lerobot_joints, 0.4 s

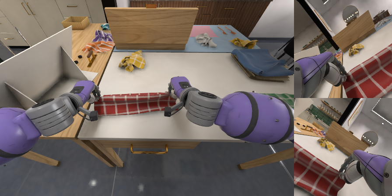R joints 86 51 -78 133 4 -78 79, 515 -109 884, 41 3 -91, 91 8 41, 0, tips 16 44 122, 22 57 125, 4 54 124, -12 52 122. L joints 61 66 -52 138 4 -71 75, 494 212 885, 41 2 -91, -91 -3 -41, 0, tips 15 -43 122, 21 -56 125, 4 -55 124, -12 -52 122. Torso joints 375. Base. Head 0 50. Camera 180 0 1250, 64 0 -77, 0 -100 0
{"right_j1.pos": 85.5, "right_j2.pos": 50.7, "right_j3.pos": -77.9, "right_j4.pos": 132.5, "right_j5.pos": 4.0, "right_j6.pos": -77.6, "right_j7.pos": 79.4, "right_grip.pos": 0, "right_thumb_x.pos": 16.2, "right_thumb_y.pos": 43.8, "right_thumb_z.pos": 121.9, "right_index_x.pos": 21.5, "right_index_y.pos": 56.6, "right_index_z.pos": 124.9, "right_middle_x.pos": 4.0, "right_middle_y.pos": 53.7, "right_middle_z.pos": 123.9, "right_ring_x.pos": -12.4, "right_ring_y.pos": 51.9, "right_ring_z.pos": 121.5, "left_j1.pos": 61.1, "left_j2.pos": 65.6, "left_j3.pos": -52.4, "left_j4.pos": 137.9, "left_j5.pos": 4.3, "left_j6.pos": -70.7, "left_j7.pos": 74.7, "left_grip.pos": 0, "left_thumb_x.pos": 15.3, "left_thumb_y.pos": -43.0, "left_thumb_z.pos": 121.8, "left_index_x.pos": 20.7, "left_index_y.pos": -56.4, "left_index_z.pos": 124.8, "left_middle_x.pos": 3.7, "left_middle_y.pos": -55.5, "left_middle_z.pos": 123.5, "left_ring_x.pos": -12.5, "left_ring_y.pos": -52.5, "left_ring_z.pos": 121.7, "t1.pos": 375.5, "forward.pos": 0.0, "left.pos": 0.0, "turn_left.pos": 0.0, "pan.pos": -0.1, "tilt.pos": 50.0}

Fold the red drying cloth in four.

{"right_j1.pos": 84.1, "right_j2.pos": 51.1, "right_j3.pos": -78.8, "right_j4.pos": 134.6, "right_j5.pos": 6.0, "right_j6.pos": -79.7, "right_j7.pos": 79.6, "right_grip.pos": 0, "right_thumb_x.pos": 16.8, "right_thumb_y.pos": 53.1, "right_thumb_z.pos": 118.2, "right_index_x.pos": 20.6, "right_index_y.pos": 47.8, "right_index_z.pos": 121.7, "right_middle_x.pos": 4.2, "right_middle_y.pos": 51.9, "right_middle_z.pos": 123.0, "right_ring_x.pos": -12.4, "right_ring_y.pos": 52.3, "right_ring_z.pos": 121.5, "left_j1.pos": 60.5, "left_j2.pos": 67.5, "left_j3.pos": -54.8, "left_j4.pos": 139.8, "left_j5.pos": 6.1, "left_j6.pos": -71.8, "left_j7.pos": 76.1, "left_grip.pos": 0, "left_thumb_x.pos": 17.2, "left_thumb_y.pos": -51.9, "left_thumb_z.pos": 117.8, "left_index_x.pos": 20.5, "left_index_y.pos": -48.3, "left_index_z.pos": 121.6, "left_middle_x.pos": 3.9, "left_middle_y.pos": -54.3, "left_middle_z.pos": 123.0, "left_ring_x.pos": -12.5, "left_ring_y.pos": -52.9, "left_ring_z.pos": 121.7, "t1.pos": 375.0, "forward.pos": 0.0, "left.pos": 0.0, "turn_left.pos": 0.0, "pan.pos": 0.0, "tilt.pos": 49.8}
